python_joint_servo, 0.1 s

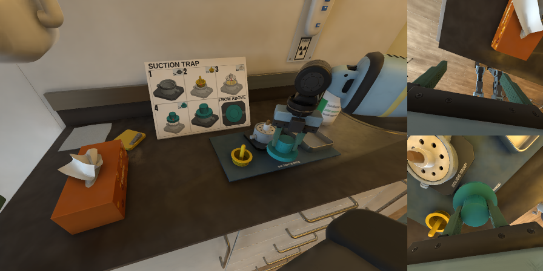R joints -18 107 50 112 102 -89 -102, 436 -418 983, 0 0 -100, -70 -72 0, 47. L joints 143 54 -86 114 -66 105 -116, 418 253 1102, 0 0 -100, 0 -100 0, 110. Torso joints 392. Base. Camera 199 -34 1308, 72 -31 -62, -40 -92 0
right.servo_j([-0.314, 1.863, 0.881, 1.947, 1.774, -1.550, -1.777])
right.gripper.move(0.047)
left.servo_j([2.489, 0.945, -1.499, 1.995, -1.156, 1.839, -2.025])
left.gripper.move(0.110)
torso.move(0.392)
base.move(0.000, 0.000, 0.000)

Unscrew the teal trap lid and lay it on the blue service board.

right.servo_j([-0.355, 1.852, 0.846, 1.969, 1.730, -1.483, -1.768])
right.gripper.move(0.037)
left.servo_j([2.490, 0.945, -1.499, 1.996, -1.156, 1.839, -2.024])
